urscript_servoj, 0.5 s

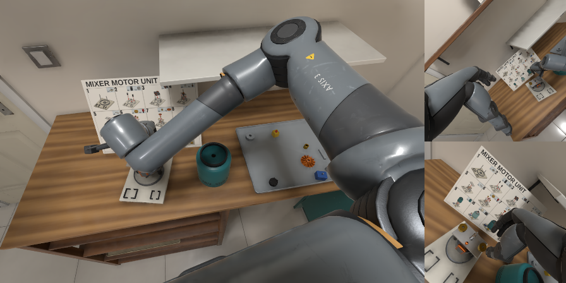R joints 89 32 -101 112 47 -80 122, 515 56 1092, 0 0 -100, 98 -21 0, 35, tips 16 21 124, 26 73 125, 6 73 125, -13 40 67. L joints 16 88 43 125 109 -104 25, 390 328 1487, 0 1 -100, -94 35 0, 96, tips 17 13 122, 29 -106 123, 6 -107 125, -18 -107 121. Torso joints 847. Base. Head -20 54. Camera 119 -24 1593, 56 -20 -80, -34 -94 0
servoj([1.5548, 0.5638, -1.7623, 1.9597, 0.8282, -1.3965, 2.1285]) # right
rq_move(161) # right
set_thumb([0.016, 0.021, 0.124]) # right
set_index([0.026, 0.073, 0.125]) # right
set_middle([0.006, 0.073, 0.125]) # right
set_ring([-0.013, 0.040, 0.067]) # right
servoj([0.2798, 1.5296, 0.7491, 2.1777, 1.9045, -1.8100, 0.4423]) # left
rq_move(0) # left
set_thumb([0.017, 0.013, 0.122]) # left
set_index([0.029, -0.106, 0.123]) # left
set_middle([0.006, -0.107, 0.125]) # left
set_ring([-0.018, -0.107, 0.121]) # left
set_torso([0.847])
set_base([0.000, 0.000, 0.0000])
set_head([-0.3433, 0.9346])

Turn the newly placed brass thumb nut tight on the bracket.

servoj([1.4871, 0.5867, -1.8357, 1.9407, 0.6733, -1.2326, 2.0116]) # right
set_thumb([0.017, 0.021, 0.124]) # right
set_middle([0.006, 0.072, 0.124]) # right
set_ring([-0.013, 0.040, 0.066]) # right
servoj([0.2799, 1.5296, 0.7498, 2.1775, 1.9045, -1.8113, 0.4419]) # left
set_base([0.000, 0.000, 0.0003])
